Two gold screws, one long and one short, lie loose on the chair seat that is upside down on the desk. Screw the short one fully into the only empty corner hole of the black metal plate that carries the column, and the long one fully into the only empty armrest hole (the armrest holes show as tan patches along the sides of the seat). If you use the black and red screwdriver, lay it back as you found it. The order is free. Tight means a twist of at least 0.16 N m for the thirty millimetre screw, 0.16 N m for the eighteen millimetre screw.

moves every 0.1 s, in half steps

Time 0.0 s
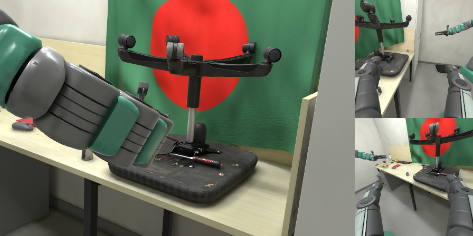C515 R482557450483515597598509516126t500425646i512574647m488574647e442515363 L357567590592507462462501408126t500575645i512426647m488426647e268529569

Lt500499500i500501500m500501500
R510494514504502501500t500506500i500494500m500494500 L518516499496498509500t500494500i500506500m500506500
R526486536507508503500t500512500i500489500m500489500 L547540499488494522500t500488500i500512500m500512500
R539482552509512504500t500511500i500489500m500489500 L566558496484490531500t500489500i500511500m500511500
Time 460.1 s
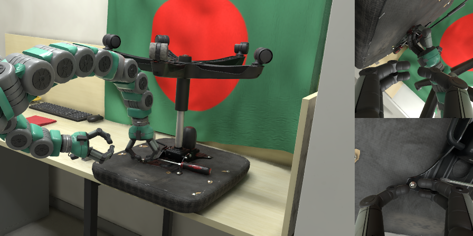C515 R480633587511599509598490483015t500483629i512515631m488515631e442537532 L454612563589513544473437573012t500515629i512486630m488486630e377547509

R506500501486380489500
R506500501488382489500
R506500503485380491500
R503498505486378489500
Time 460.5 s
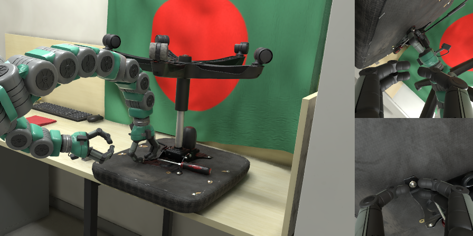C515 R481633587511599509569486571015t500483629i512515631m488515631e443537532 L454612563589513544473437573012t500515629i512486630m488486630e377547509

R503500507486376489500
R503498507486374489500
R501498506486374489500
R499498506486374489500
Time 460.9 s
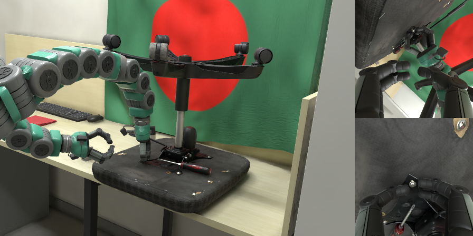C515 R481633589511599509499491600015t500483629i512515631m488515631e444538533 L454612563589513544473437573012t500515629i512486630m488486630e377547509

R497500506486374489500
R495500505486374489500
R495500503486374489500
R493500503486374489500
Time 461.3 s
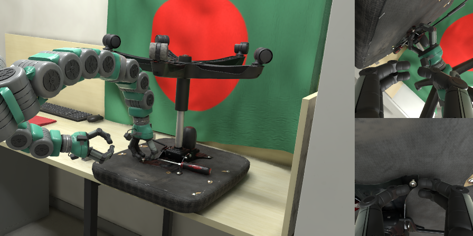C515 R480633590511599509415505553015t500483629i512515631m488515631e444538533 L454612563589513544473437573012t500515629i512486630m488486630e377547509

R494500501486374489500
R494500499486374489500
R494502499486374489500t500505500i500496500m500496500
R494502497486374489500t500506500i500495500m500495500
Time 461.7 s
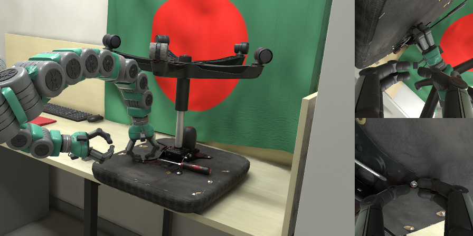C515 R479633590511599509407514467011t500486629i512513631m488513631e444539532 L454612563589513544473437573012t500515629i512486630m488486630e377547509

R494500497487390491500i500495500m500495500
R498500498493434495500t500504500i500495500m500495500
R500500500500492500500t500504500i500499500m500495500
R502500502507556505500t500499500m500495500
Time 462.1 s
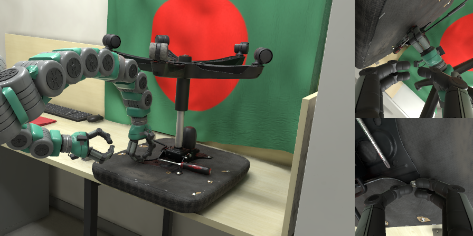C515 R478633589511599509422514439003t500490630i512511631m488507631e444538532 L454612563589513544473437573012t500515629i512486630m488486630e377547509

R506500503511602508500t500501498i500498499m500499499
R506500503512622511500t500502497i500496498m500499498
R506500503514626511500i500497499
R508500500514626511500t500504498i500496499
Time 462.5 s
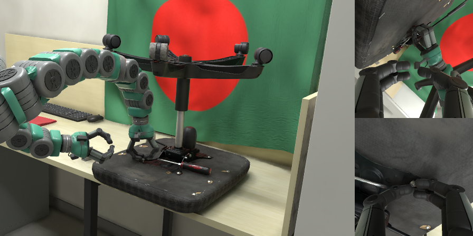C515 R479633590511599509401510508002t500489630i512510630m488506629e444539533 L454612563589513544473437573012t500515629i512486630m488486630e377547509

R506500499514626511500i500497500
R507500497514626511500
R505500495514626511500t500503498
R503500494514626511500
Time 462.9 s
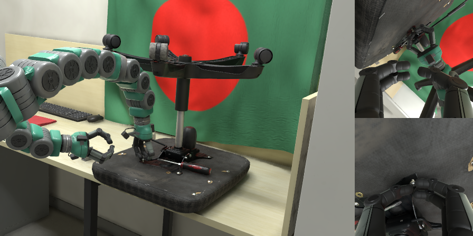C515 R481633589511599509453497588001t500490630i512510631m488506629e444538533 L454612563589513544473437573012t500515629i512486630m488486630e377547509

R501500494514626511500
R501502494514626511500i500496498
R499502494514626511500
R497502495514626511500
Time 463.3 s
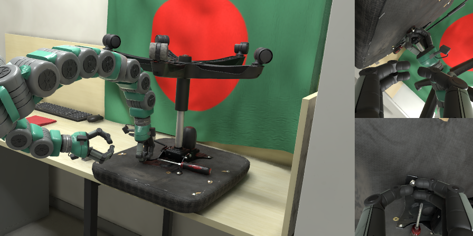C515 R481633587511599509539488591001t500490629i512510631m488506629e444538532 L454612563589513544473437573012t500515629i512486630m488486630e377547509

R496500497514626511500i500496498
R494500497514624511500
R494500499514622511500
R494502501515620509500
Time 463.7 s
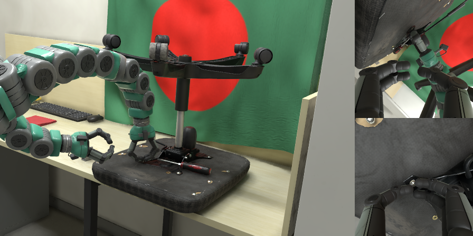C515 R480633586511599509595487527000t500490629i512510631m488506629e443537531 L454612563589513544473437573012t500515629i512486630m488486630e377547509

R493502503515620509500
R495500505514620511500
R495500505514620511500
R497500507512620511500
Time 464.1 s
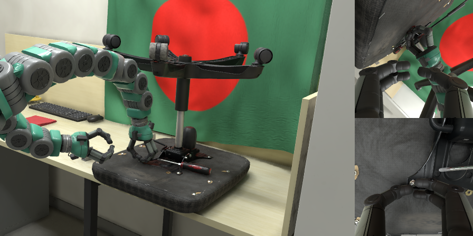C515 R479633586511599509584496446000t500490629i512510631m488506629e442536531 L454612563589513544473437573012t500515629i512486630m488486630e377547509

R497500507512620511500
R498500508515622509500
R500500508515620509500i500497498m500499500
R501500506511584506500t500501499i500499499m500499500
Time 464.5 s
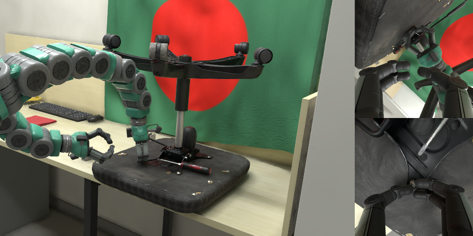C515 R478633588511599509517507402000t500490629i512510631m488505629e440537532 L454612563589513544473437573012t500515629i512486630m488486630e377547509

R503500505506538503500t500500499i500500501m500501500
Rt500499500i500501501m500502500
R504500503500500500500t500498500i500502501m500503500
Rt500497500i500504501m500503500
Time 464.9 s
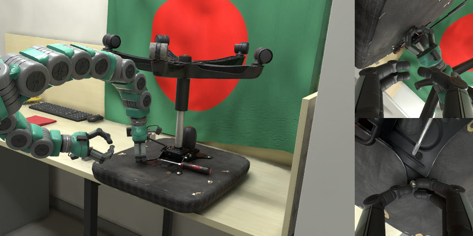C515 R478633588511599509508508401004t500489630i512511631m488507629e440538532 L454612563589513544473437573012t500515629i512486630m488486630e377547509

Rt500495500i500506500m500506500
Rt500495500i500504500m500506501
R500500498498488500500t500497500i500502499m500505501
R501500496495446495500m500503501
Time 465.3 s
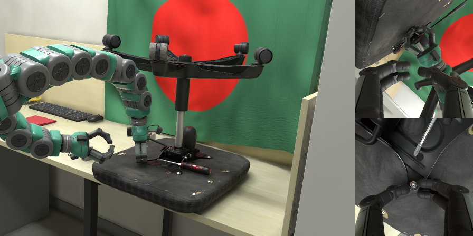C515 R478634588511599509515507401014t500484629i512515631m488513630e440538533 L454612563589513544473437573012t500515629i512486630m488486630e377547509

R503500496489402492500m500502501
R505498495488382489500
R505500497486380489500
R507500497486380489500
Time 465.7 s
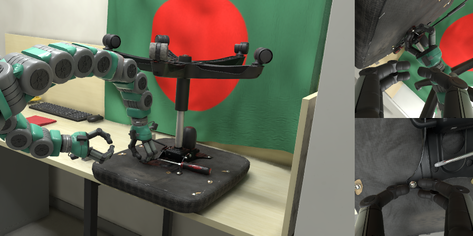C515 R479633587511599509576497435015t500484629i512515630m488514630e441537532 L454612563589513544473437573012t500515629i512486630m488486630e377547509

R506500499486380489500
R506500499488380489500
R506500501488380489500
R506500501488380489500
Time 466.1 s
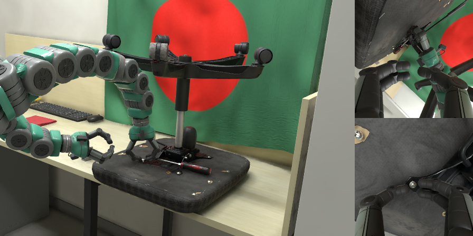C515 R480633587511599509598487514015t500484629i512515630m488514630e443537532 L454612563589513544473437573012t500515629i512486630m488486630e377547509

R506500503486380489500
R503498505486380489500
R503498507486376489500
R503498505486374489500
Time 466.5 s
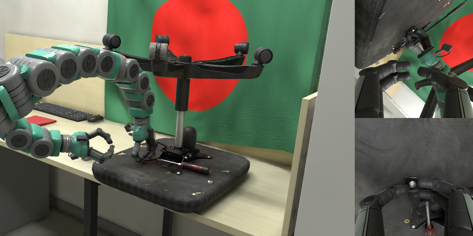C515 R481633588511599509542487590015t500484629i512516630m488514630e443537532 L454612563589513544473437573012t500515629i512486630m488486630e377547509

R501500506486374489500
R499498506486374489500
R499498506486374489500
R497500506486376489500
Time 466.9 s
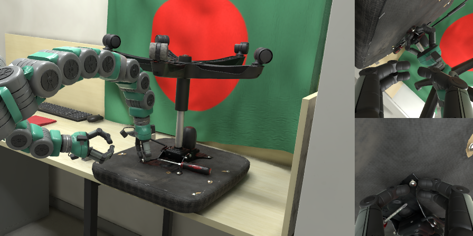C515 R481633589511599509456497590015t500484629i512516630m488514630e444538533 L454612563589513544473437573012t500515629i512486630m488486630e377547509

R495500505486374489500
R493500503486374489500
R494500501486374489500
R494502499486374489500
